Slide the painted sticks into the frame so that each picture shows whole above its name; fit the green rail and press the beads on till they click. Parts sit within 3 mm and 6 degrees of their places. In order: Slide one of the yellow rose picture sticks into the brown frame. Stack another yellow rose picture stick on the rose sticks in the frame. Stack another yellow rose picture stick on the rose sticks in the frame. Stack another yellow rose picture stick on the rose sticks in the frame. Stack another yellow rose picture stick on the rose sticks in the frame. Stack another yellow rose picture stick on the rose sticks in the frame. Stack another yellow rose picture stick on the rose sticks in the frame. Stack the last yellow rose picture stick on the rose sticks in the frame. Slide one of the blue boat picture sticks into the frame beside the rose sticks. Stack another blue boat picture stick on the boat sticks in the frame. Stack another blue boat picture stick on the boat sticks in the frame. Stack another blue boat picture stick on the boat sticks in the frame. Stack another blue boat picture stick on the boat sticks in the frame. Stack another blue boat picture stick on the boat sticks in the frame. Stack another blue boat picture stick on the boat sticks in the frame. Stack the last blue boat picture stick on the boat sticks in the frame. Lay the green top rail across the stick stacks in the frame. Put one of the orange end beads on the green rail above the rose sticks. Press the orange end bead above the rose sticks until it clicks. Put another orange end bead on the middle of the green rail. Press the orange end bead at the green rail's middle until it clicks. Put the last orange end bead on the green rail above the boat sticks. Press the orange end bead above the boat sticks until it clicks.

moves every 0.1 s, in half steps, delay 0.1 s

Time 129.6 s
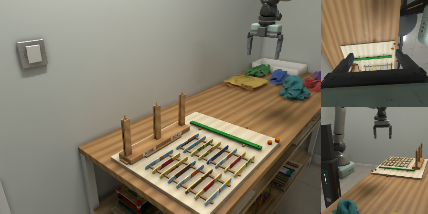C523 R608564526500600500572500431110e669490461

hold
B502500500
B509500500
B518500500
B528500500
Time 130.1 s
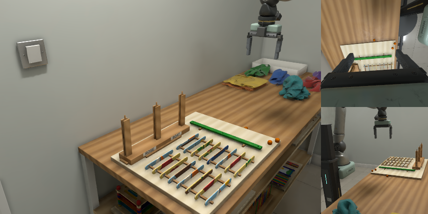C523 R606564524500600500572500431110e668490460

B536501500
B543501499
B550500499
B556500500
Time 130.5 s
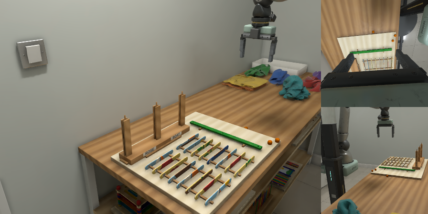C523 R597564513500600500572500431110e658490449

B560501500
B564501499
B566501499
B567501499
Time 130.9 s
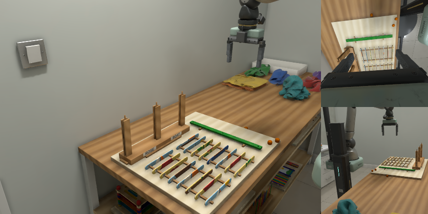C523 R578564494500600500572500431110e640490430

B567501500
B567501500
B565501499
B560501499
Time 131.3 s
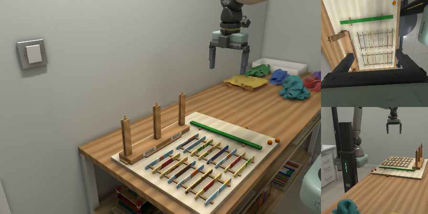C523 R555564470500600500572500431110e619490408

B556501500
B550501500
B543500499
B536501499
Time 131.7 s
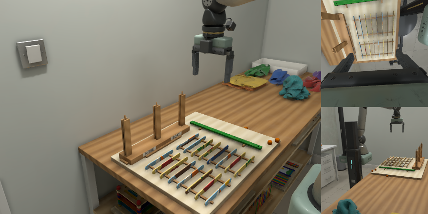C523 R539564452500600500572500431110e602490389

B528501500
B520500500
B510500500
hold
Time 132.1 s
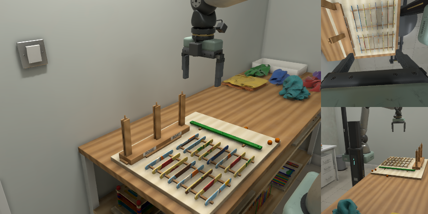C523 R532564444500600500572500431110e593490379

hold
hold
hold
hold
R502526493501500497460
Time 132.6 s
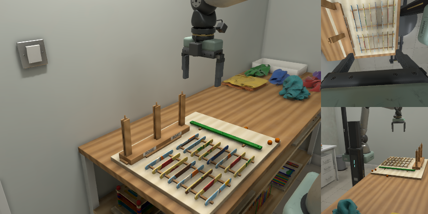C523 R532564444500600500572500431110e593490379

R503556486505500496460
R502578482506500493460
R505592479508498493460
R503600475510498492471
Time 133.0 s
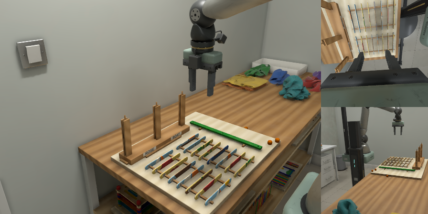C523 R532574442503600503572500431049e592490379

R505600474510500492500
R504600477508500493500
R504600477508498493500
R505598474510500492500
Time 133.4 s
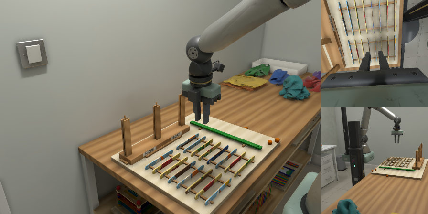C523 R533597436509599510573500431020e585491380

R505598474510500492500
R506598476508498493500
R503596475508498493500
R502580473506500493500
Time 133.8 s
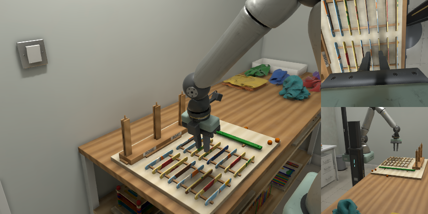C523 R534617431514598516573500432020e572496381

R504558477504500494500
R504530488
R500510496502500499500
hold
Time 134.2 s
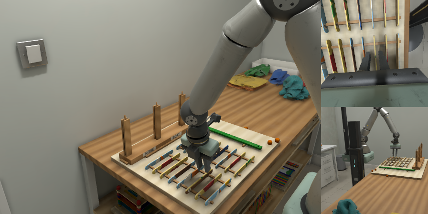C523 R535632426519596520573499432020e561501381

hold
R499524498
R499548496
R499542498
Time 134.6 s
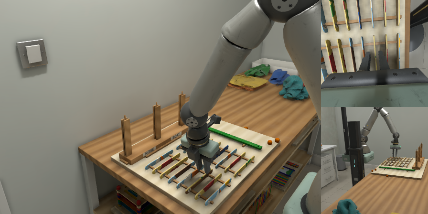C523 R535635426519596520573500432020e559502381

R502522499
hold
R500502500
R500500500500500500480
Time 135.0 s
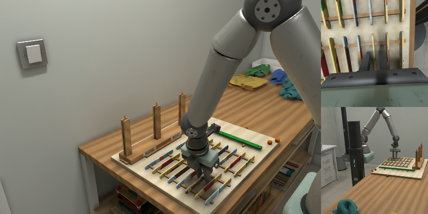C523 R535641426519596520573500432020e553505382

hold
hold
hold
hold
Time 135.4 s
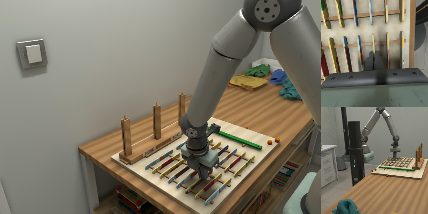C523 R535641426519596520573500432003e553505382

hold
R498474501
R497446503
R489426511
R476416522
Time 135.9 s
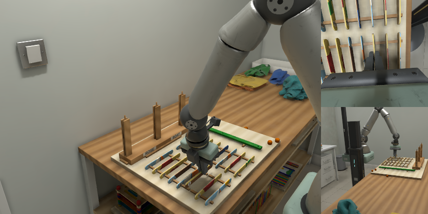C523 R534633426519596520573500432003e558502381

R464414535
R457422543500500500500
R449430550
R446436553
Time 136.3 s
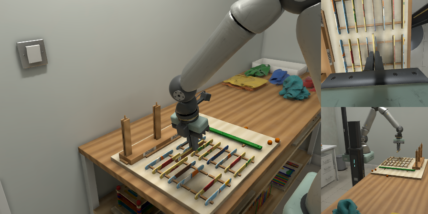C523 R526615434519596520573500432003e567498381

R441444557
R438448561
R439452563
R437458563
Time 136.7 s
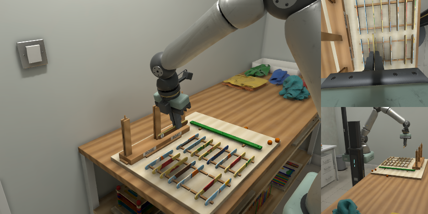C523 R512602447519596520573500432003e563500385

R433464565
R432468567
R430474568
R432482567
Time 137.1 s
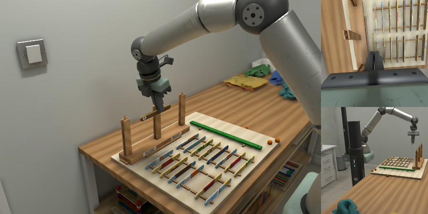C523 R499595460519596520573500432003e553508393

R441492557
R455496543
R475498523
hold
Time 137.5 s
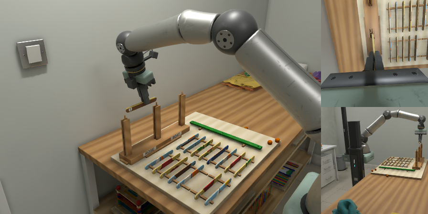C523 R486592473519596520573500432003e543521402

R500500500
hold
hold
hold
R500518500
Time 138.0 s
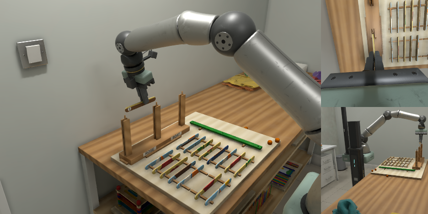C523 R486592473519596520573500432003e542522403

R501536502
R501544502
R502546499
R502560499
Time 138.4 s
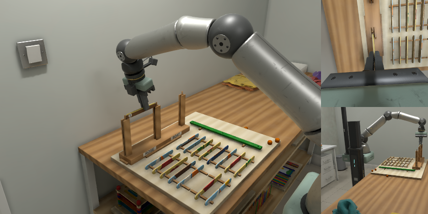C523 R486600473519596520573500432003e541523403

R500576500
R500588500
R500592500
R500590500
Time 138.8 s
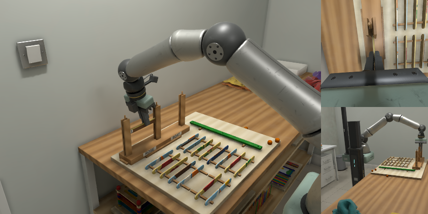C523 R486617473519596520573500432003e538528405

R500582500
R500562500
R500542500
R500520500
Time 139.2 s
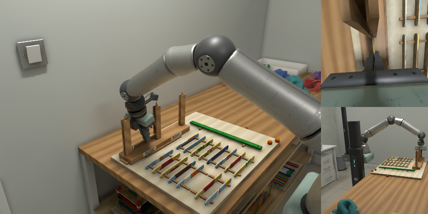C523 R486634473519596520573500432003e534535407

hold
hold
R500500500498500501517
hold
hold
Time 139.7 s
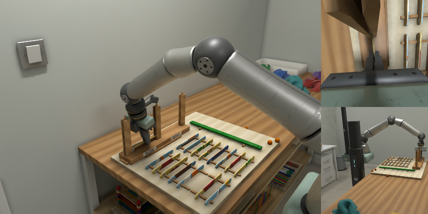C523 R486635473519596520573500432003e534536407

hold
hold
hold
R502474499
R509448496
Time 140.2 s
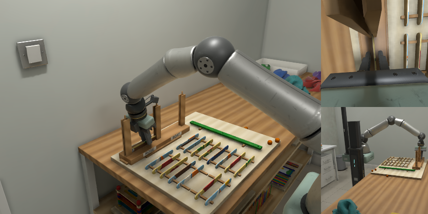C523 R486635473519596520573500432020e534536408

R534440489
R563450480
R584472474
R595494469
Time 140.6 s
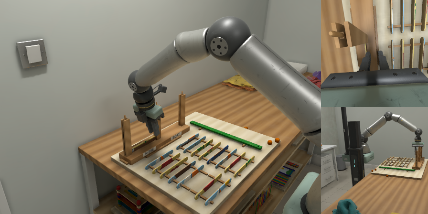C523 R496623470518596520573500432020e540525404

R597506469
R597508469
R597508469
R599506468
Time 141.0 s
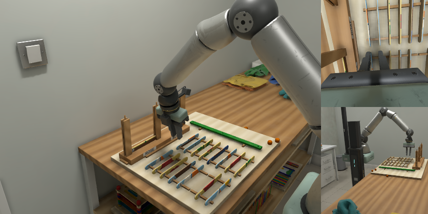C523 R515624464518596520573500432020e551512398

R597506469
R598508470
R597508469
R597508469
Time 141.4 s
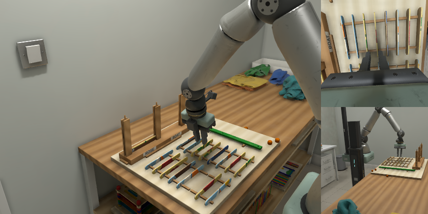C523 R539626456518596520573500432020e561504394

R597508469
R595510469
R595514469
R592520471
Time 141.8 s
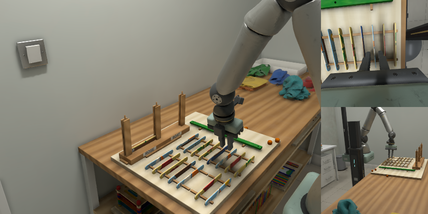C523 R561628450518596520573500432020e571498391

R578522474
R559520481
R531512490
hold
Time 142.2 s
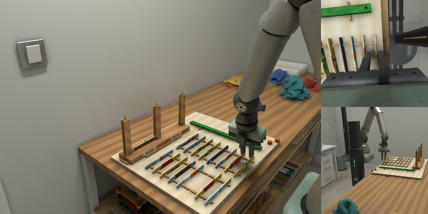C523 R576632445518596520573500432020e576496391

R500500500
hold
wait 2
R500526500
R500550500
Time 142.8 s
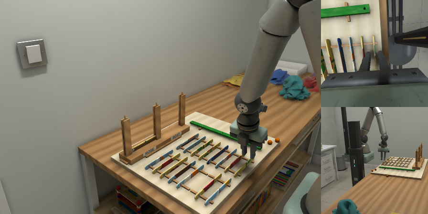C523 R577633445518596520573500432020e576496392

R498542501
R500522500
hold
R501502502
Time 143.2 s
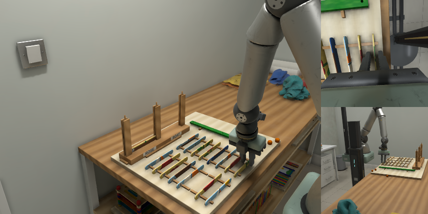C523 R577641444519596520573500432020e568501397

hold
R500500500502500499480
hold
R500500500500500500500
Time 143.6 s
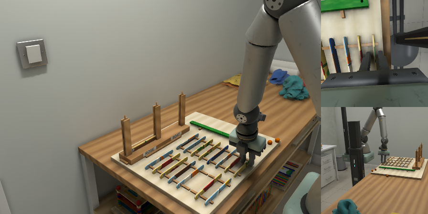C523 R577641445519596520573500432012e567501397

hold
R500500500
hold
hold
R500474500
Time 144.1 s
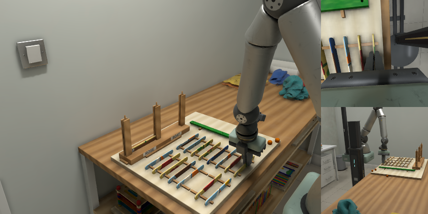C523 R577641445519596520573500432003e567501397

R496446501
R479426506
R458418512
R443422518
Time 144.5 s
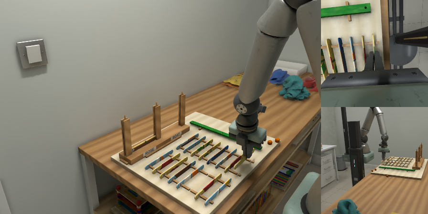C523 R575631445518596520573500432003e576496391

R431432522
R422440526
R420444525
R416450526
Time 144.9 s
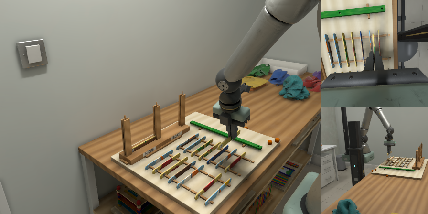C523 R560615450519596520573500432003e582493385

R413456530
R411460530
R411462530
R410466529
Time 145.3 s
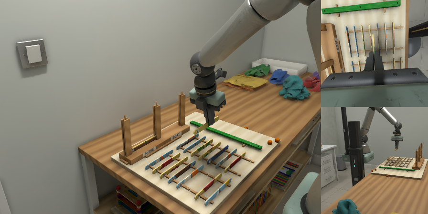C523 R543605455519596520573500432003e575495386

R408470529
R407472530
R407474530
R407478532
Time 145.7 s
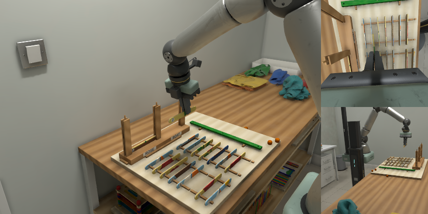C523 R523598462519596520573500432003e564501390

R405482533
R405488531
R407492530
R420496527
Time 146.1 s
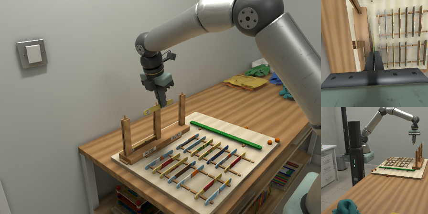C523 R502593468519596520573500432003e551512397

R439498520
R468500510
R491500504
hold
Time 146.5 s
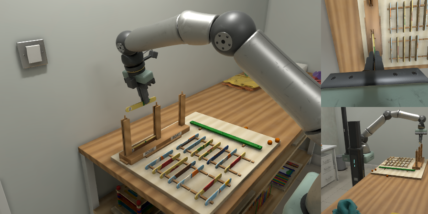C523 R486592473519596520573500432003e542522403

hold
R500520500
R500540500
R500552500
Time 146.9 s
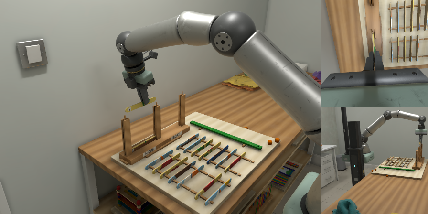C523 R486594473519596520573500432003e542522403

R500556500
R500574500
R500592500
R501598502
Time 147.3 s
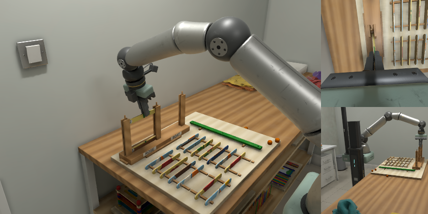C523 R486608473519596520573500432003e539526404

R501594502
R500576500
R499550498
R500524500
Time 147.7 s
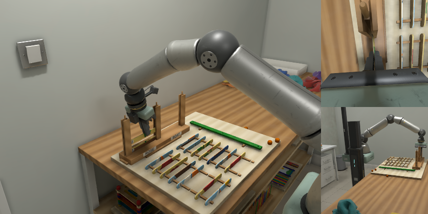C523 R486628474519596520573500432003e535533406

hold
hold
hold
R500500500500500500517
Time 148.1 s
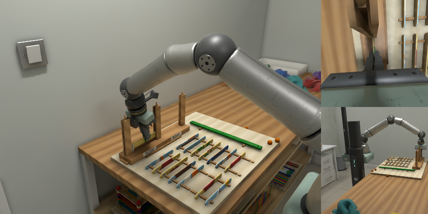C523 R486631474519596520573500432003e534534406

hold
hold
hold
hold
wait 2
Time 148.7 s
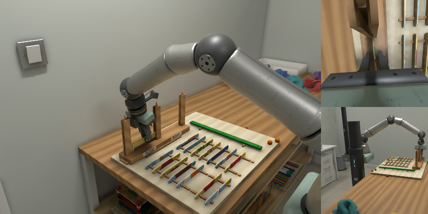C523 R486631474519596520573500432020e534534406

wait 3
R501472497
R506446493
R527444476
R552458463
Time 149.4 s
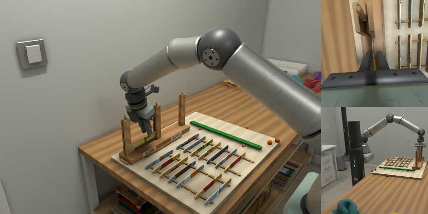C523 R487623472518596520573500432020e536531405

R578484468
R596510486
R601520506
R601520516
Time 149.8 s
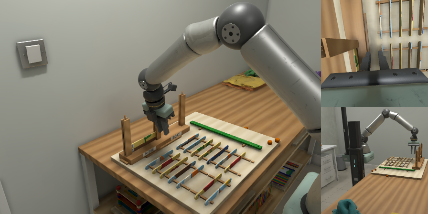C523 R505621467518596520573500432020e545517399

R600520521
R603520522
R602524520
R596528520
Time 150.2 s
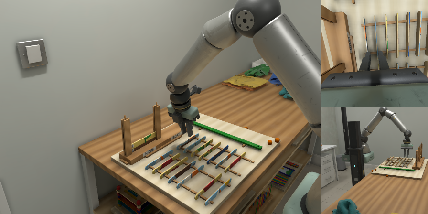C523 R528626472518596520573500432020e554511402

R579530516
R556528512
R530518505
hold
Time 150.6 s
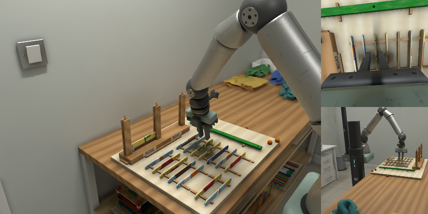C523 R543632475519596520573500432020e558510406

hold
hold
R500526500
R500550500e472528517
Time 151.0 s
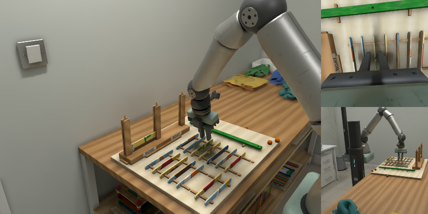C523 R544632475519596520573500432020e559510407

R499544503e475526514
R500522500
R502508499
hold
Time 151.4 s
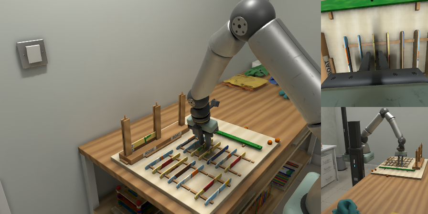C523 R544641475519596520573500432020e554515409

hold
R500500500500500500480
hold
hold
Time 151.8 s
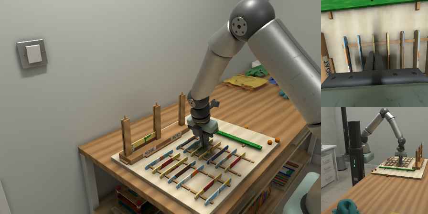C523 R544641475519596520573500432003e554515409

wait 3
R498474501
R496444501
R485420499
R470410499
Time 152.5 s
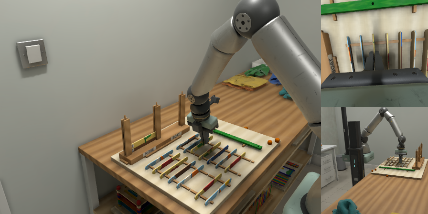C523 R543635475519596520573500432003e557512407

R454410498
R441416497
R428426498
R422432498
